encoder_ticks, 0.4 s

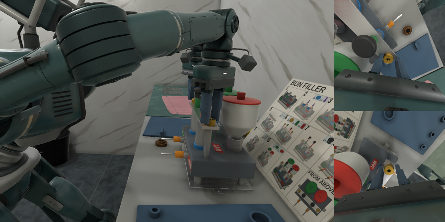R joints 114 26 -94 77 -71 101 -84, 510 -128 185, 0 -1 -100, -70 -72 1, 33. L joints 125 20 -113 76 -56 91 87, 506 107 185, -1 2 -100, -63 78 2, 33. Torso joints 242. Base. Camera 394 -633 330, 2 97 -26, 100 -1 5
3341,2340,974,2919,1242,3199,1092,33,3474,2274,759,2908,1408,3082,3043,33,242,0,0,2048

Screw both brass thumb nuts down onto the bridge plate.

3309,2341,1024,2918,1208,3225,495,33,3521,2250,674,2905,1477,3044,3614,33,242,0,0,2048
